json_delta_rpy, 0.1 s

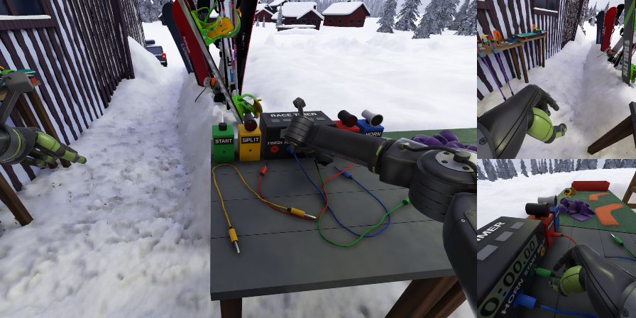R 718 -325 829, 61 -2 -80, -5 -100 -2, 4, tips 15 35 124, 15 66 125, 6 44 75, -10 40 66, -22 39 60. L 588 310 949, 46 -46 -76, -71 -71 0, 17, tips 15 -24 124, 15 -69 126, 6 -43 75, -10 -40 66, -22 -39 60. Base. Camera 112 -9 1219, 84 -10 -54, -11 -99 0

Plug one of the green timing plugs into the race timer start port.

{"right": {"position": {"x": 1.1, "y": 0.5, "z": -0.1}, "grip": 0.01, "thumb": {"thumb_x": 0.0, "thumb_y": 1.2, "thumb_z": 0.0}}}
